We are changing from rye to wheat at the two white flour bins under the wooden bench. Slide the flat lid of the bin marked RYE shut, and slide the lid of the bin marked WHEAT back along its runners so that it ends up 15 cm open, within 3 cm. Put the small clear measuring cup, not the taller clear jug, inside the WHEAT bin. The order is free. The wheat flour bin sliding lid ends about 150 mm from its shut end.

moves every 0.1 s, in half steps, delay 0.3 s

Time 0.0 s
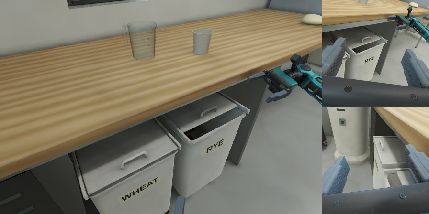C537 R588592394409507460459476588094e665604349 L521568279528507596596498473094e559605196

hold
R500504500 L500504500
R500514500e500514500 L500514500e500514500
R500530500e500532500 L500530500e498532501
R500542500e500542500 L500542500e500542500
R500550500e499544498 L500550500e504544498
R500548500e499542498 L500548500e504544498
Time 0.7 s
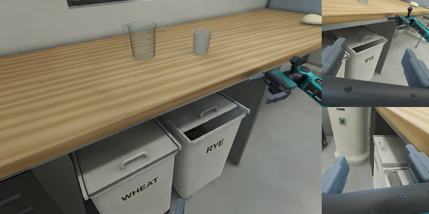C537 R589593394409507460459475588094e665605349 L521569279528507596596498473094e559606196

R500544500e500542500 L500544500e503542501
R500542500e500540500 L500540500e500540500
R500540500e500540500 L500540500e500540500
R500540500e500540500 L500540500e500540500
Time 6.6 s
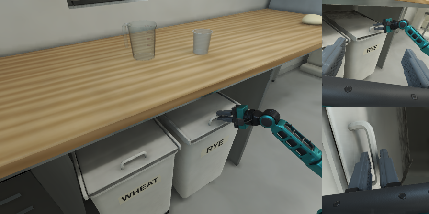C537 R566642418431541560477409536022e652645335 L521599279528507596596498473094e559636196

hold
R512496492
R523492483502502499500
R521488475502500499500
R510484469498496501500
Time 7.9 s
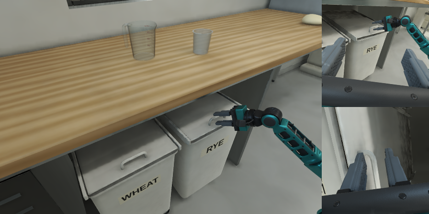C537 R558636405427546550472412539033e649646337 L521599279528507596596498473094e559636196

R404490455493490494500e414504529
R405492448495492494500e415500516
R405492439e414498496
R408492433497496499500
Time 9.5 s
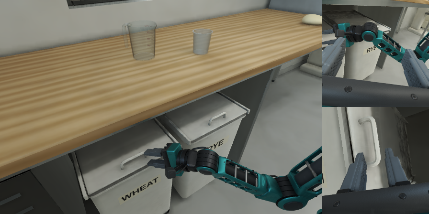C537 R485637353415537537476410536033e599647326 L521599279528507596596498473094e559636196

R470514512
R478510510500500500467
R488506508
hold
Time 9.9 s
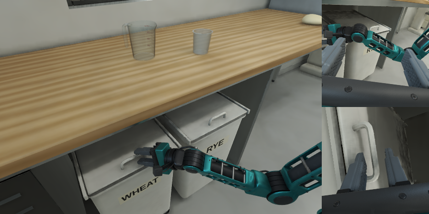C537 R476640358414536537477409536033e593644329 L521599279527507596596498473094e559636196

hold
hold
hold
hold
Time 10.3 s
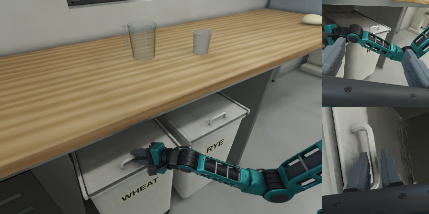C537 R473641360414536537477409536021e590643330 L521599279528507596596497473094e559636196

hold
R492498515
R482500528
R472500544
R466500554
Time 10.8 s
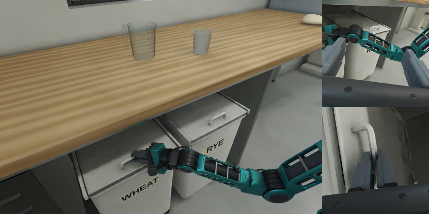C537 R473642360414536537477410536012e590643330 L521599279528507596596497473094e559636196

R462500560
R461500563e466468549
R459500563
R459500563
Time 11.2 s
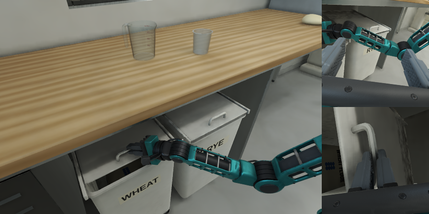C537 R466642370414536537477409536012e585639336 L521599279527507596596498473094e559636196

R461500558
R467500551500500500500
R475500536
R482500524500500500521
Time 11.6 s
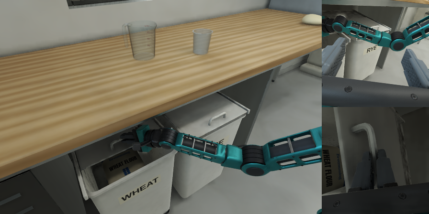C537 R457642385414536536477409536012e577631346 L521599279527507596596498473094e559636196

R490500511
hold
hold
hold
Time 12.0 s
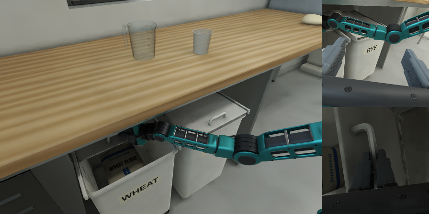C537 R453642392414536536478409536012e570623350 L521599279527507596596498473094e559636196

hold
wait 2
R514496498
R529492491
R538492487 L500500500
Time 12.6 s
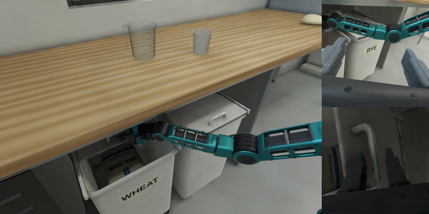C537 R452642392414536536478409536033e570622350 L521599279528507596596498473094e559636196

R540490481
R546486476501504497500
R555482472501508497500e542540482
R568476466502510499500
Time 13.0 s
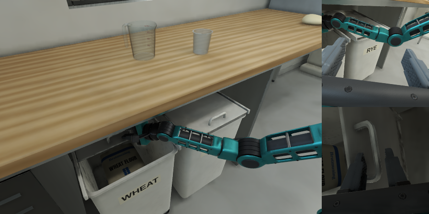C537 R458640390414536536477409536033e575628350 L521599279528507596596498473094e559636196

R578472463502510499500
R580470462499512498500
R578468463499512498500e542528462
R578462463502514499500e538524464
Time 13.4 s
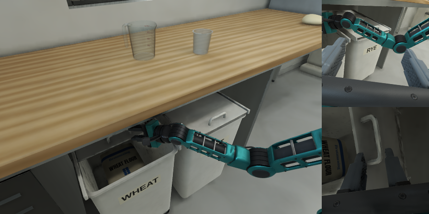C537 R470636384416537541478409536033e585637346 L521599279528507596596497473094e559636196

R580456464502516499500e532520460
R579452467500516500500e523516460
R579446470498516501503e515510462
R578440472498520501500e505504460
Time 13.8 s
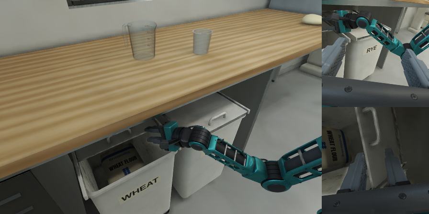C537 R488629376421537548480409538033e595644338 L521599279528507596596498472094e559636196

R575434476499522503500e495498461
R568432481497522504500e484494466
R561432489496522506500
R554432497496522506500
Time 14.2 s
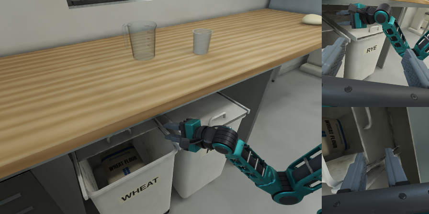C537 R506617369427537558486410541033e600647329 L521599279528507596596498473094e559636196

R547434502496522506500
R542430509496524511500e447474490
R540426519493526514503e437466497
R538424529491528513500e429456500
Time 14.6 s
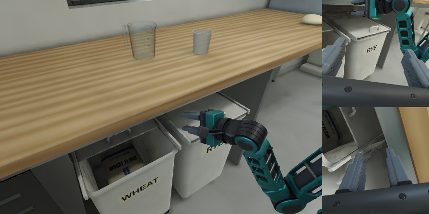C537 R521602366436536568497410544036e595645322 L521599279528507596596498473094e559636196

R536424538490530516504e426446506
R531430547488530517500e428442512
R526436554486530518500e432440521
R520444561484528518500e441438526
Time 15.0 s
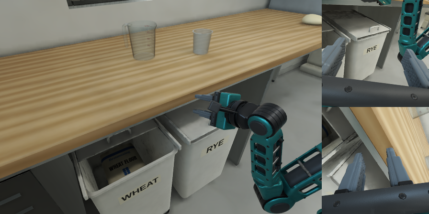C537 R530586370447534577514413548039e581637321 L521599279528507596596498473094e559636196

R518450567484526518500e448438531
R517452578481526520500e453432540
R516454594477528522500e453422542
R513458602474528524500e454408528
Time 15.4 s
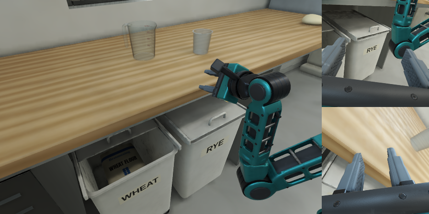C537 R536572382460537584536422551040e566624325 L521599279527507596596498473094e559636196

R512462605474526524500e462406536
R510464606471524523500e471402547
R511468608470522521500e480390551
R509470608467520520500e494388562
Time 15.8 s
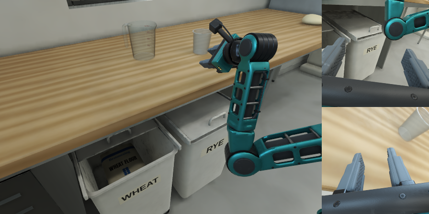C537 R539562402471547584559440554040e555606333 L521599279527507596596498473094e559636196

R508472607466518521500
R511472603466516521500
R510474597466516518500
R511478583470514516500
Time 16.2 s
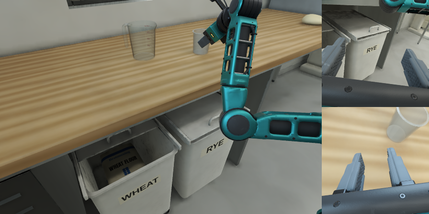C537 R542554426476563574576465554040e551582345 L521599279527507596596498473094e559636196

R510482568476510514500
R508486549483506510500
R505492533490504507500
R501496515495502504500
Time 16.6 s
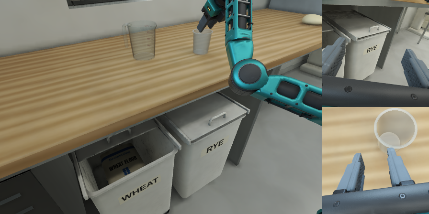C537 R544549447475577558586490550040e560559363 L521599279527507596596498473094e559636196

R500500504
hold
hold
R492510506
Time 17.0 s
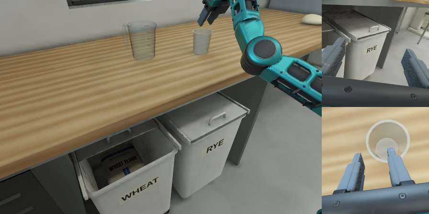C537 R545547454472581552588500548040e568550370 L521599279528507596596498473094e559636196

R483522510
R477538517
R474544521
R478544524
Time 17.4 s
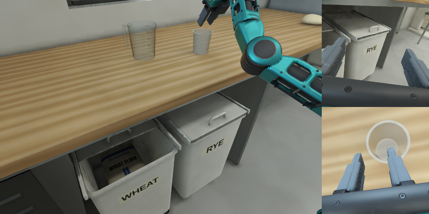C537 R544548455472581552588500548040e568551371 L521599279528507596596498473094e559636196

R484538523
R489530519
R491522513
R496512506
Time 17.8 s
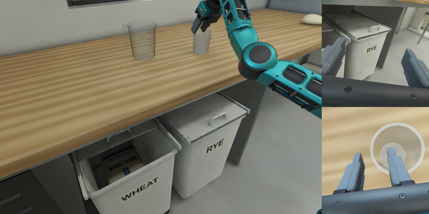C537 R540556459472581551588500548040e568555372 L521599279528507596596498473094e559636196

hold
hold
R500500500500500500460
hold
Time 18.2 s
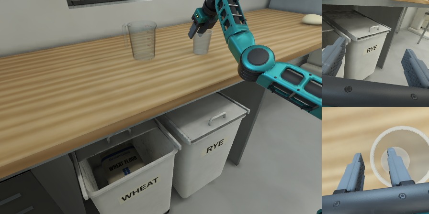C537 R537562462472581551588500548040e568557374 L521599279528507596596498473094e559636196

hold
hold
hold
hold
hold
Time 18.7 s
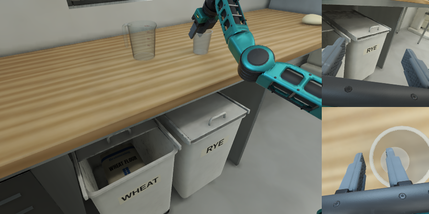C537 R538562462472581552588500548031e568557374 L521599279528507596596498473094e559636196

hold
hold
hold
R500484496
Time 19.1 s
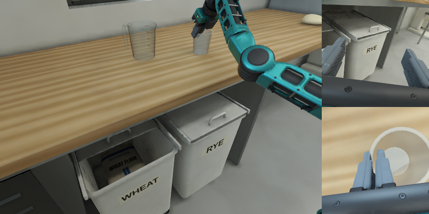C537 R538562462472581552588500548008e568557374 L521599279528507596596498473094e559636196

R504466489
R518454478500502500500
R536454468502506499500
R561466456503512496500
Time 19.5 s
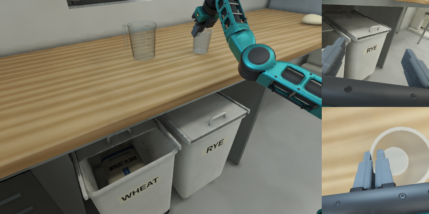C537 R538561462472581551588500548008e568556374 L521599279528507596596497473094e559636196

R579482443502516495500e462520456
R587490430506520493500e453512434
R589494421508520489500e453506420
R583498412511520486500e457520419
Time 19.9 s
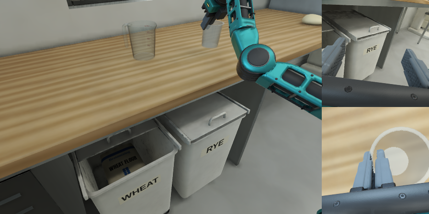C537 R548551453476580555591498542008e565555370 L521599279528507596596498473094e559636196

R576504409516520483500e461542423
R559510401523518478500e465572426
R544518395526514475500
R526526395526508475500
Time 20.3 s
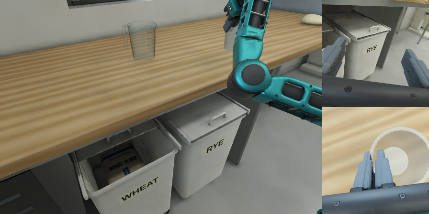C537 R567550436490576564595489528008e555558353 L521599279528507596596498473094e559636196

R512534399524504475500e496614427
R499542408520500477500e511620439
R488546419517498479500e525618455
R483550426516494482500e536612459
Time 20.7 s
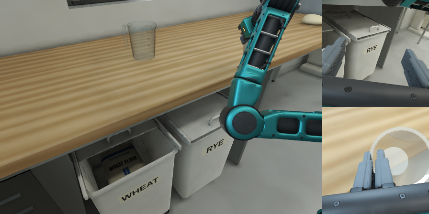C537 R575553415507564577594471516008e549577336 L521599279528507596596498473094e559636196

R476554434515492484500e546612472
R470556441513490485500e555604472
R468558446514486487500e566598471
R463564449514482487500e576594469
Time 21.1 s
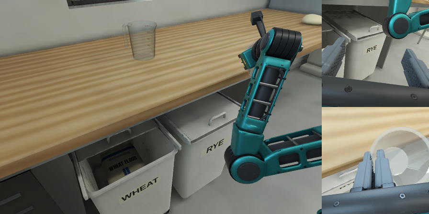C537 R572564395513549586587453513008e554603324 L521599279528507596596497473094e559636196

R456568454513480485500e584586471
R454568458512478488500e587578497
R452566463510476489500e585566511
R449564471508476489500e576552526
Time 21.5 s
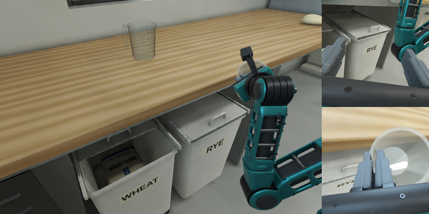C537 R564577383508538592580443517008e568626318 L521599279528507596596497473094e559636196

R446562475506476490500e566542542
R443562478506474488500e557532531
R442558481503472488500e547522511
R440552484499472489500e535514503
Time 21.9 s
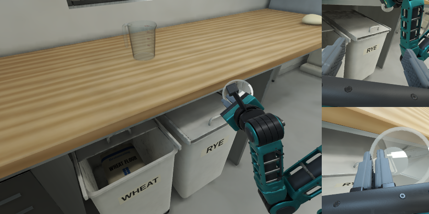C537 R553592375494530595572435525008e587640319 L521599279528507596596498473094e559636196

R437550488498472492500e526510503
R435548489497472493500e517508503
R435546489494472492500e509504505
R429548489489472492500e500500504
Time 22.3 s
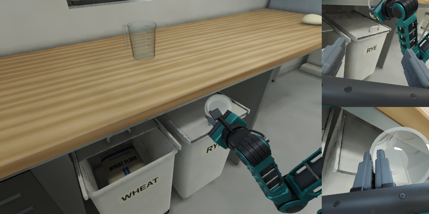C537 R540604371477530593559429538008e597646323 L521599279528507596596498473094e559636196

R424550489488472493500e494498505
R424550489484472494500e489496505
R425548491482472495500e483494492
R425548491481474493500
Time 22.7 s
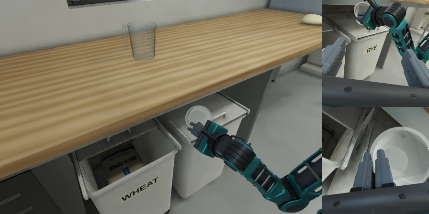C537 R524615369460537584545428553008e599647324 L521599279528507596596498473094e559636196

R426550493480476494500e473488489
R434546496479478497500e474486492
R444542498480482496500e477488502
R458532500486488498500e479490508
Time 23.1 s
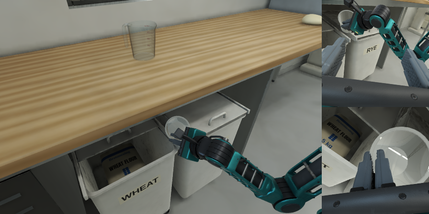C537 R508627367447550568530435570008e595645324 L521599279527507596596497473094e559636196

R471520500490492498500
R487510500493496499500
hold
hold
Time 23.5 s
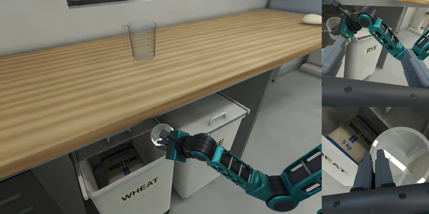C537 R497635366441559554519445581008e590643324 L521599279527507596596497473094e559636196

hold
R490510502497498499500
R476524505490494498500
R461538507480492496500
R455548508476490496500
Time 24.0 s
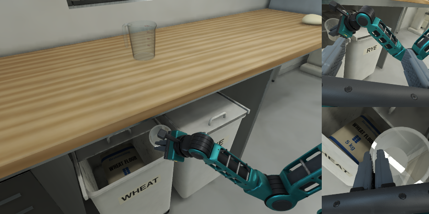C537 R495636366440561552518447583008e589642324 L521599279528507596596497473094e559636196

R454550511474490497500
R457550512474492497500
R459548515474494497500e469476532
R460546519472496498500
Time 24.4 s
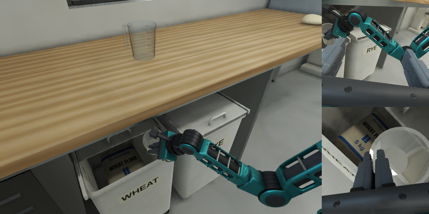C537 R488644368439568540512458590008e584639326 L521599279527507596596498473094e559636196

R461544521472498498500
R461544521472500498500
R462544522473502499500
R463544524475504503500
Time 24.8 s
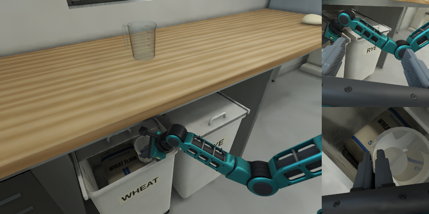C537 R478655371440577522507477597008e577634332 L521599279527507596596498473094e559636196

R466550521478508506500
R472556515481510507500
R479558508485512509500
R483554501487514510500
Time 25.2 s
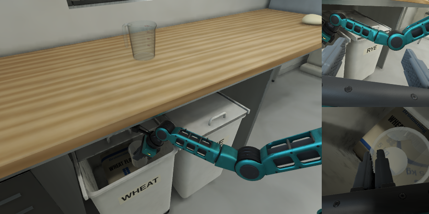C537 R470664375440580508507495600008e569624340 L521599279527507596596498473094e559636196

R491544500491512509500
R497530499494508505500
R500516500
R500504500500502500500
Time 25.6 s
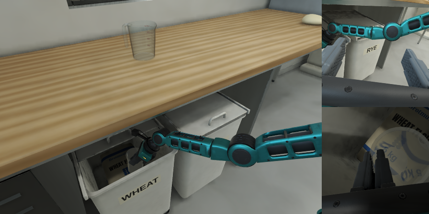C537 R464678378435576502516511598008e564616347 L521599279527507596596498473094e559636196

R500500500
hold
hold
R500502500500500500522
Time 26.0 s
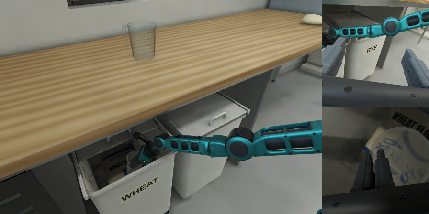C537 R464682378433575502520515597008e563613349 L521599279528507596596498473094e559636196

hold
hold
hold
hold
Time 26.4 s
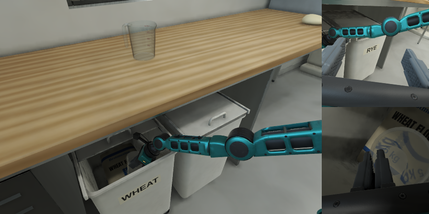C537 R464682377434575503520514597008e563613349 L521599279528507596596498473094e559636196

hold
hold
hold
R503486505505496497500
